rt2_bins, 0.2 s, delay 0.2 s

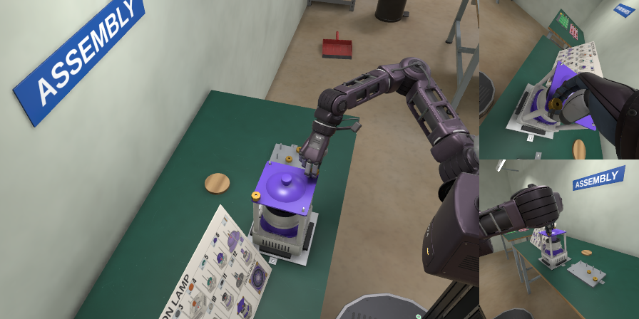R 431 -141 255, 0 -1 -100, 25 97 -1, 18, tips 13 23 104, 20 54 105, 6 54 105, -8 34 52, -17 33 48. Base. Camera 371 609 1124, 24 -62 -74, -95 -32 -3

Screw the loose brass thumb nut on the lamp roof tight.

0 129 128 127 129 128 53 246 128 129 128 128 128 128 128 127 128 128 128 127 128 128 127 128 128 128
